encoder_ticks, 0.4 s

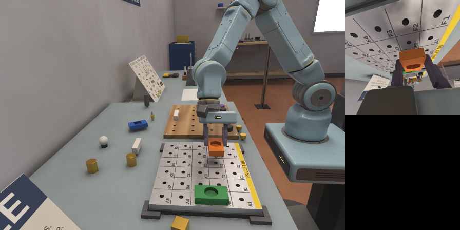R joints 1 31 38 113 -6 33 110, 461 289 54, 0 40 -92, -100 -1 -1, 39. Torso joints 465. Base. Camera 489 820 359, 13 -92 -38, -99 -12 -5
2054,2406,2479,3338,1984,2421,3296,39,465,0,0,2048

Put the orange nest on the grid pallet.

2051,2414,2476,3341,1987,2411,3297,31,465,0,0,2048
